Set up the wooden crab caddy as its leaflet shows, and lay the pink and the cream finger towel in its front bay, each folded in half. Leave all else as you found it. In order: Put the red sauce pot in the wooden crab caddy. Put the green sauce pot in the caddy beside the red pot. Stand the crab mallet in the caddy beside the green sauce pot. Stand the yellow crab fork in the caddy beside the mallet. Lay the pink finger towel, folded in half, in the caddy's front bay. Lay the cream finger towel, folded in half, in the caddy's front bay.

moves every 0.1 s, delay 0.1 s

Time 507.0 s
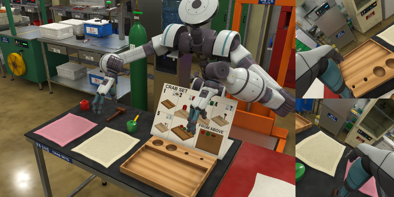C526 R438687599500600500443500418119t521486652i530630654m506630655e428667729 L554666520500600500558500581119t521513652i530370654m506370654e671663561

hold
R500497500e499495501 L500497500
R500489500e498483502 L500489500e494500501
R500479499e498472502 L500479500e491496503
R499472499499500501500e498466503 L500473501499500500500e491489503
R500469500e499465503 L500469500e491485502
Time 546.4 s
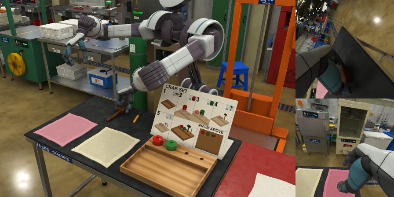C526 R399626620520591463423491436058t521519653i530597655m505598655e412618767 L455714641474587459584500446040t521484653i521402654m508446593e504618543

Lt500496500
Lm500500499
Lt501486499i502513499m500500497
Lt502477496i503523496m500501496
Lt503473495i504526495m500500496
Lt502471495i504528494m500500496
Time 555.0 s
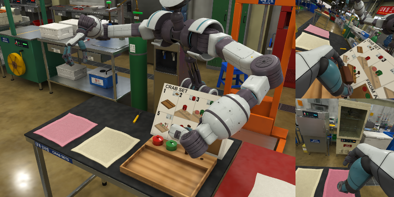C526 R399626620520591463423491436058t521519653i530597655m505598655e412618767 L543680521547552571584498446047t521488653i522396655m508446593e622605518

hold
hold
hold
hold
hold
hold
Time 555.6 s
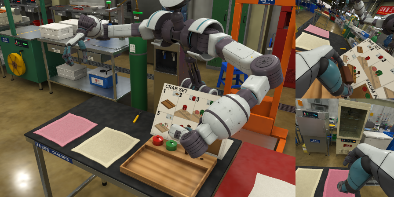C526 R399626620520591463423491436058t521519653i530597655m505598655e412618767 L543680521547552571584498446047t521488653i522396655m508446593e622605518

hold
hold
L496492494
L492484487
L490480484
L491482486e488494495
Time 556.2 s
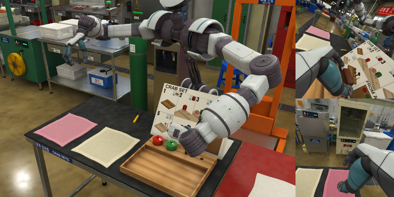C526 R399626620520591463423491436058t521519653i530597655m505598655e412618767 L541676517547552571584498446047t521488653i522396655m508446593e621604518

L494488492
hold
hold
hold
Lt500501500i499499500
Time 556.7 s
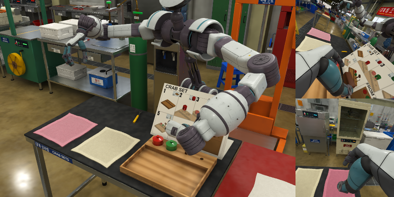C526 R399626620520591463423491436058t521519653i530597655m505598655e412618767 L539672514547552571584498446047t521488653i522396655m508446593e618603517

Lt500506501i499493501
L500500499t500515501i500484501
Lt501520499i501482499
L500500500t501518498i501483497
Lt500513497
hold
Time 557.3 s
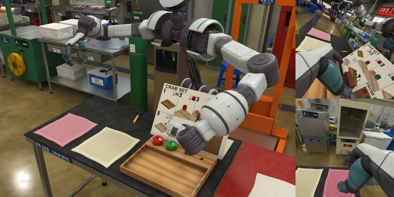C526 R399626620520591463423491436058t521519653i530597655m505598655e412618767 L539672514547552571584498446075t522507653i522377654m508446593e618603517

hold
Lt500501500
hold
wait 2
L496495504501503502500t500493502i500508502
L490489510501507504500t500489502i500511502
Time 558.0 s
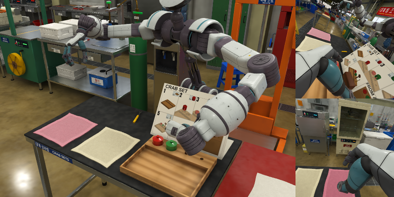C526 R399626620520591463423491436058t521519653i530597655m505598655e412618767 L539672514547552571584498446085t521514652i522371653m508446593e618603517

L480482520501511507500t500487501i500513501
L473477529501514508500t500487500i500511500
L468477537501516509500t500490500i500510500e479493494
L468481541501517509500t500490500i500511500e476492494
L469487543500517509500t500491499i500511494e471494493
